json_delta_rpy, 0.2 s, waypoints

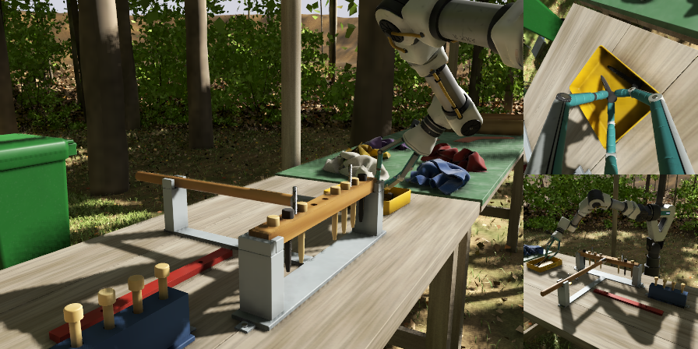R -65 -904 61, 34 -52 -79, -57 55 -61, 14, tips 0 -12 198, 13 7 199, -12 8 200. Base. Camera 636 206 369, -29 -93 -21, -95 30 -1

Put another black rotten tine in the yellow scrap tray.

{"arm": {"position": {"x": 0.2, "y": -0.1, "z": -0.8}, "rotation": {"roll": 0.3, "pitch": 0.1, "yaw": 0.0}, "grip": 0.00, "thumb": {"thumb_x": 0.0, "thumb_y": 5.5, "thumb_z": -2.0}, "index": {"index_x": -10.0, "index_y": -5.0, "index_z": -4.0}, "middle": {"middle_x": 10.0, "middle_y": -6.0, "middle_z": -4.5}}, "base": {"forward": 0.0, "left": -0.1, "turn_left": 0.0}}
